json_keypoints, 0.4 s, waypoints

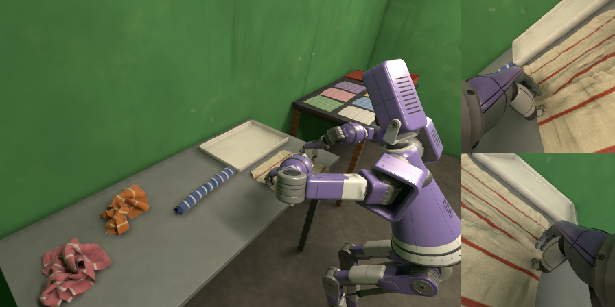R 482 -167 854, 0 0 -100, 100 1 0, 26, tips 16 31 123, 21 70 124, 4 74 124, -13 72 122. L 484 138 854, 1 0 -100, -100 0 -1, 26, tips 16 -31 122, 21 -70 124, 4 -74 124, -13 -72 121. Base. Camera 20 1061 1702, 53 -64 -56, -75 -66 5
{"right": {"points": [482.0, -166.7, 973.9, 459.3, -166.7, 853.8, 505.5, -166.5, 854.0], "thumb": [15.9, 30.8, 122.6], "index": [21.0, 69.8, 124.4], "middle": [4.0, 74.1, 124.3], "ring": [-12.6, 72.3, 121.5]}, "left": {"points": [483.3, 138.6, 973.7, 461.4, 138.3, 853.5, 507.4, 138.3, 853.9], "thumb": [15.8, -30.7, 122.2], "index": [20.9, -70.0, 124.3], "middle": [3.9, -73.5, 124.2], "ring": [-12.5, -72.1, 121.3]}, "base": [0.0, 0.0, 0.000]}

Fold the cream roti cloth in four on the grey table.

{"right": {"points": [481.5, -166.8, 971.1, 448.9, -166.8, 851.3, 512.9, -166.5, 851.0], "thumb": [14.9, 16.2, 124.7], "index": [21.0, 76.3, 125.8], "middle": [4.0, 75.7, 125.3], "ring": [-12.6, 75.9, 121.5]}, "left": {"points": [483.3, 138.7, 970.7, 451.7, 138.4, 850.6, 515.3, 138.4, 850.8], "thumb": [14.6, -16.7, 124.5], "index": [20.9, -76.5, 125.6], "middle": [3.9, -76.3, 125.4], "ring": [-12.5, -75.9, 121.4]}, "base": [-0.1, 0.1, 0.000]}
